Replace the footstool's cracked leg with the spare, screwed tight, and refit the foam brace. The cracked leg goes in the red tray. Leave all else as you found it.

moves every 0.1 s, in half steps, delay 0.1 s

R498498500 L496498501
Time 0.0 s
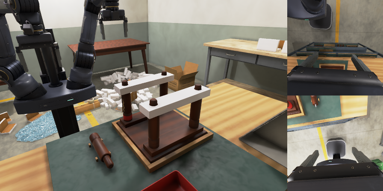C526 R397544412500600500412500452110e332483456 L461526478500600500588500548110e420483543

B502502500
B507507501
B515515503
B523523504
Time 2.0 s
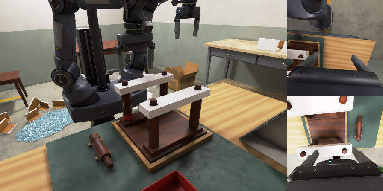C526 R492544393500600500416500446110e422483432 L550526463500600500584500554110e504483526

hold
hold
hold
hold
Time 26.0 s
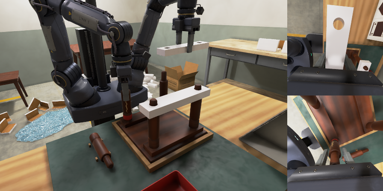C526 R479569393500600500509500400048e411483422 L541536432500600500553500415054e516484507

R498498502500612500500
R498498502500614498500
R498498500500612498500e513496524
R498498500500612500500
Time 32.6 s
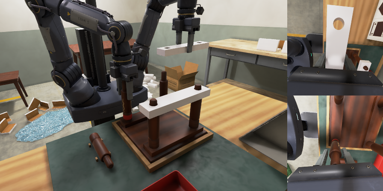C526 R479569393500600500558500419048e410483419 L541536432500600500553500415054e516484507

R498498502500612500500
R498498502500614500500
R498498500500614500500
R498500500500614500500
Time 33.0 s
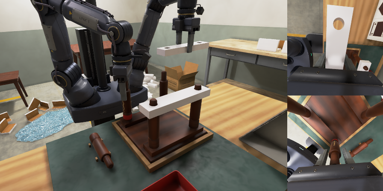C526 R479569393500600500479500402048e412482424 L541536432500600500553500415054e516484507

R498500502498612500500
R498500502498614500500
R498498502500614500500
R498498500500612498500e515496525
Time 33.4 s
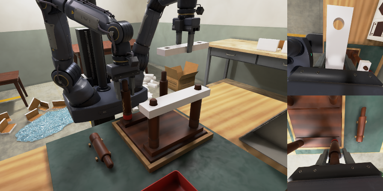C526 R479569393500600500413499450048e415481428 L541536432500600500553500415054e516484507

R496498501500614498500
R496498503500612500500
R498500500500612500500
R498500500500612500500
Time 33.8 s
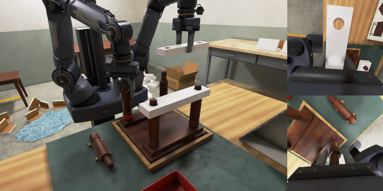C526 R479569393500600500405500531048e418481433 L540536432500600500553500415054e516484507

R498498502500612500500
R498498502500614500500e527502533
R498500500500610500476
R498500500500600500500
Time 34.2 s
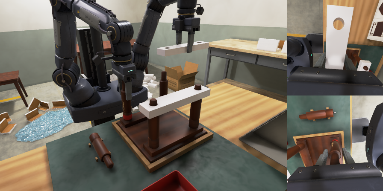C526 R479569393500600500458500591048e422481439 L541536432500600500553500415054e516484507

R498498500500586500500
R498498502498552498500
hold
R496498501500502500500
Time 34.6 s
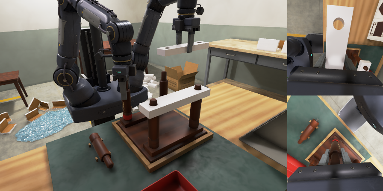C526 R479569393500600500516500599035e426482444 L541536432500600500553500415054e516483507

R496498501500494500500
R496498501500464500500
R496498501500432500500
R496498501500408500500
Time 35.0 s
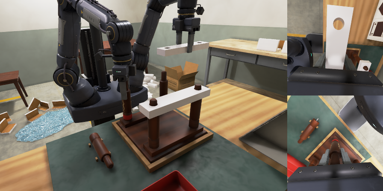C526 R479569393500600500507500600035e425481443 L541536432500600500553500415054e516483507

R496498501500394500500
R496498501500386500500
R496500501500386500500
R496500503500388500500
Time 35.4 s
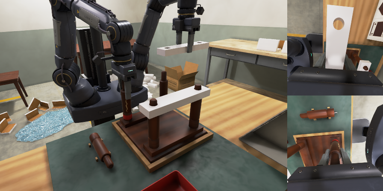C526 R479569393500600500438500579035e420481437 L541536432500600500553500415054e516483507

R496500503500386500500
R496500503500386500500
R496500503500384500500
R495500503500386500500
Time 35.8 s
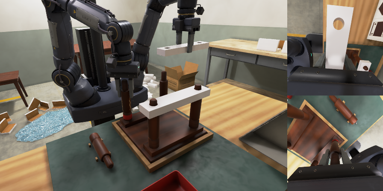C526 R479569393500600500400500508035e416481431 L541536432500600500553500415054e516483507

R495500503500384500500e491504484
R495500503500384500500
R495500503500386500500
R494500501500386500500
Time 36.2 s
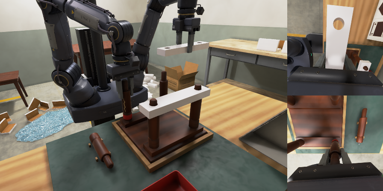C526 R479569393500600500427500432035e414482427 L541536432500600500553500415054e516484507

R494500501500386500500
R494500501500388500500
R494500501500388500500
R494500501500386500500
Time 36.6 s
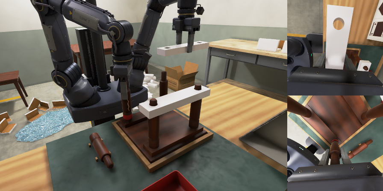C526 R479569393500600500501500400035e412483422 L541536432500600500553500415054e516484507

R494500501500388500500
R494500499500388500500
R494500499500388500500
R494500499500386500500
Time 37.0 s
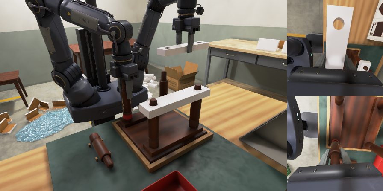C526 R479569393500600500574500433035e410484418 L541536432500600500553500415054e516484507

R494500499500388500500e496504489
R494500499500386500500
R496500499500390500500
R496500499500400500500
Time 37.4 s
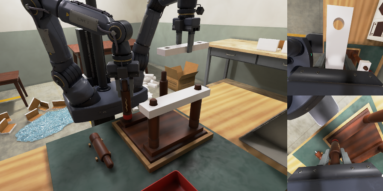C526 R479569393500600500599500511035e408485416 L541536432500600500553500415054e516484507

R496500499500414500513
R496500499500448500500
hold
hold
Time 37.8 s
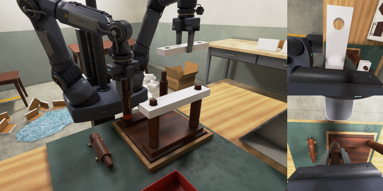C526 R479569393500600500576500565035e407486413 L541536432500600500553500415054e516484507

hold
hold
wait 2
R498498502500534500500
R498498502500570500500
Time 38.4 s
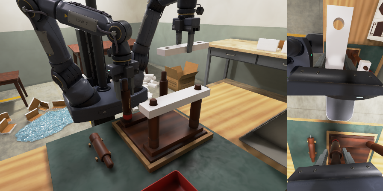C526 R479569393500600500576500565048e407486413 L540536432500600500553500415054e516484507

R498498502500594500500
R498500500500606500500
R498500500500612500500
R498498500498616500500
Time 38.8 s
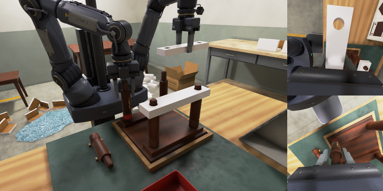C526 R479569393500600500600500509048e408485415 L540536432500600500553500415054e516484507

R498498502500612500500
R498498502500612500500
R498500500500612500500e513492522
R498500500500612500500
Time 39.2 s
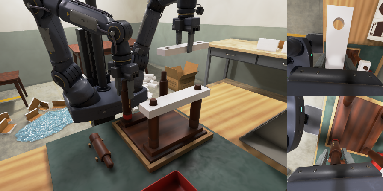C526 R479569393500600500573500432048e409484418 L540536432500600500553500415054e516484507

R498498502500614500500
R498498502500612500500
R498498502500614500500
R498500500500612500500
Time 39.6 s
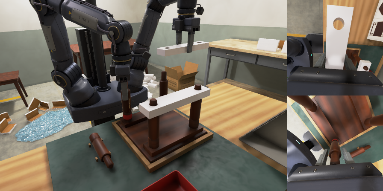C526 R479569393500600500499500400048e411482423 L541536432500600500553500415054e516483507

R498500500500612500500
R498498500500612500500
R498498502500614500500
R498498502500612500500
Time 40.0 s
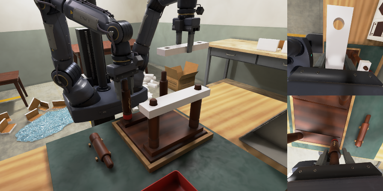C526 R479569393500600500426500433048e414482426 L541536432500600500553500415054e516483507

R498500500500614500500e518498527
R498500500500614500500
R498498502498612500500
R498498502500614500500
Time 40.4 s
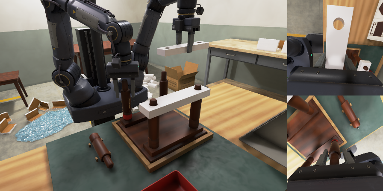C526 R479569393500600500400500510048e417481431 L541536432500600500553500415054e516484507

R498500500500614500500
R498500500500614500500
R496498503500614500500
R496498503500612500476
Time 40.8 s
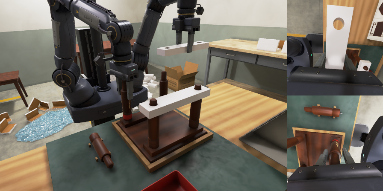C526 R479569393500600500440500580048e421481437 L541536432500600500553500415054e516484507

R498500500498602500500
R498500500498584500500e527504531
R498498500500550498500
hold
